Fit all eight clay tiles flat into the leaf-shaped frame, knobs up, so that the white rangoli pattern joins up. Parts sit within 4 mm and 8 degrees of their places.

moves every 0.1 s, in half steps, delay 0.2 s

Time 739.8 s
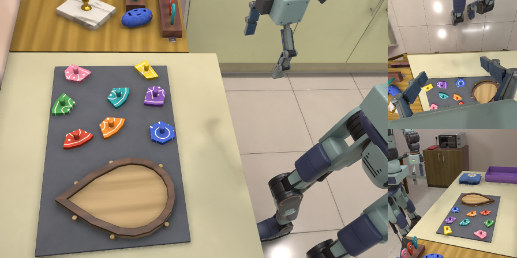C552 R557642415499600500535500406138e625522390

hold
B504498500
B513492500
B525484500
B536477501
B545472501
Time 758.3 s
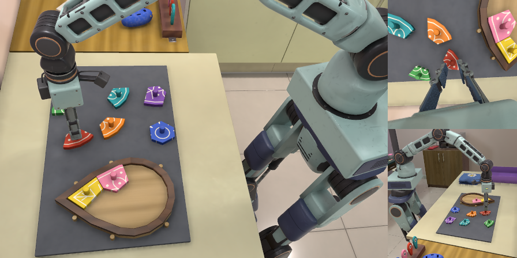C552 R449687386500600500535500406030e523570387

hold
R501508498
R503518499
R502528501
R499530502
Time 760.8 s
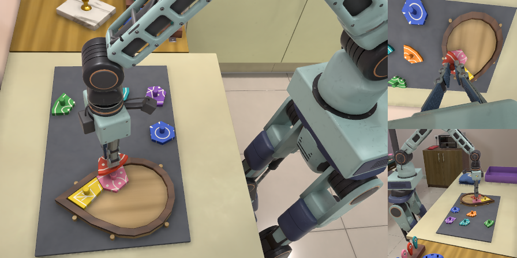C552 R477678359499600500549500413014e540548374

R569520432499490497500
R551532449501492498500
R528532473500494500500
R511520490
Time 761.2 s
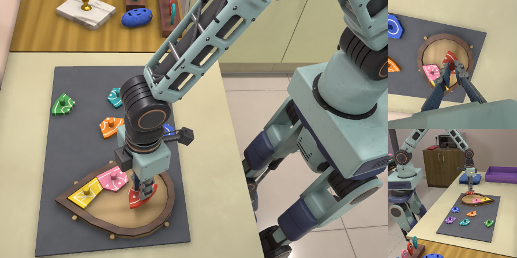C552 R495681342499600500556500417014e547544366

R503510499
R500504500
hold
hold
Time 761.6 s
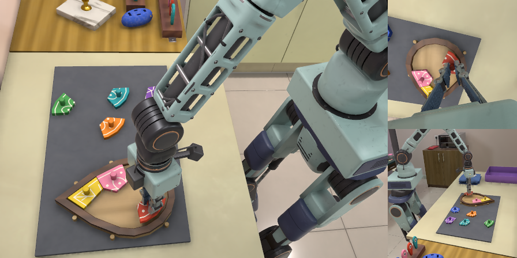C552 R499686338499600500559500419014e547546363

R502502501
R503508499
R503512499
R500512500
R499512502
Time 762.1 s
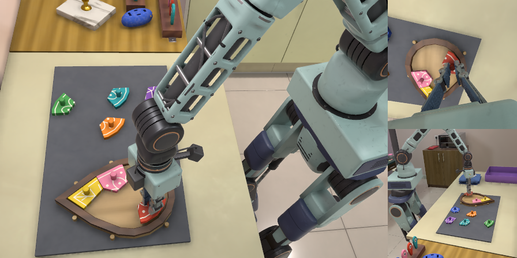C552 R499687338499600499558500419014e547546363

R500512500
R500510500
R500508500
hold
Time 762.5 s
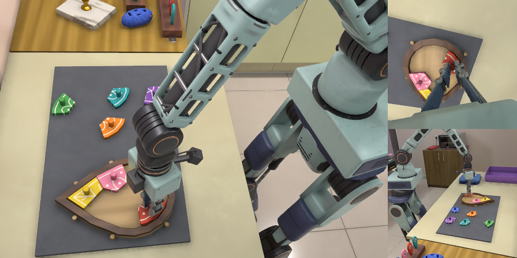C552 R499689338499600500558500419014e545548362

hold
hold
R500498500500500500517
hold
R500494500
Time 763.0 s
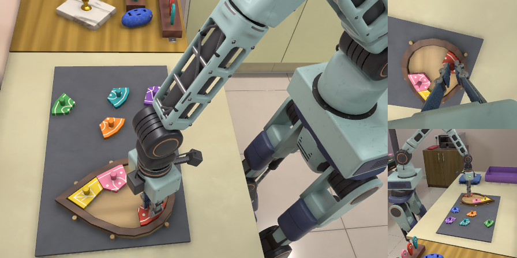C552 R499690338499600499558500419014e545549362

R500492500
R500484500
R499474502
R495462516
